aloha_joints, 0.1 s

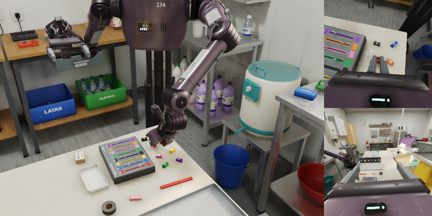R joints -28 25 49 143 -54 7 -125, 432 -261 359, 84 53 -7, 54 -84 7, 110. L joints 86 13 -127 63 -47 50 -170, 466 35 25, -46 -41 -79, -66 75 0, 10. Torso joints 859. Camera 1438 161 752, -86 -8 -50, -10 100 0
[1.496, 0.223, -2.220, 1.095, -0.817, 0.874, -2.960, 0.09, -0.492, 0.438, 0.854, 2.494, -0.951, 0.119, -2.184, 1.00, 0.859]

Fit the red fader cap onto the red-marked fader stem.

[1.515, 0.327, -2.126, 1.199, -0.830, 0.791, -2.846, 0.00, -0.493, 0.438, 0.854, 2.496, -0.951, 0.118, -2.184, 1.00, 0.859]
